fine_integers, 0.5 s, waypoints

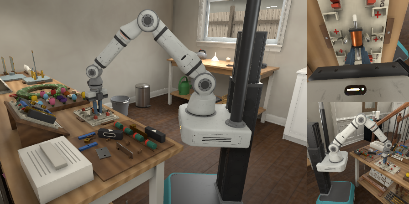R 620 -2 31, 0 0 -100, -70 -71 0, 16. Base. Camera 257 1040 459, 5 -94 -33, -100 -6 0
61986,-163,3136,29041,-11914,-5,1624,0,0,0

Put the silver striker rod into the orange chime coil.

61328,448,3128,29046,-11922,-30,1364,20,1,-1
